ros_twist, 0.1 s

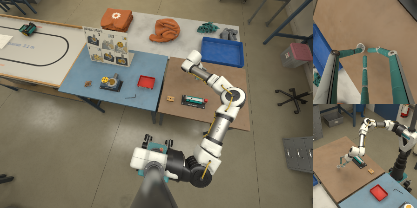R 773 -231 944, 22 -41 -88, -27 85 -46, 20, tips 0 -16 200, 14 8 200, -14 8 199. Base. Camera 112 7 1784, 35 8 -93, 22 -97 0

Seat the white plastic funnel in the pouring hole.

twist: {linear: {x: 0.001, y: 0.011, z: -0.009}, angular: {x: -0.08, y: 0.17, z: 0.22}}
gripper: {position: 0.020}
thumb: {thumb_x: 0.000, thumb_y: 0.000, thumb_z: 0.000}
index: {index_x: 0.000, index_y: 0.000, index_z: 0.000}
middle: {middle_x: 0.000, middle_y: 0.000, middle_z: 0.000}
cmd_vel: {linear: {x: 0.000, y: 0.000}, angular: {z: 0.00}}
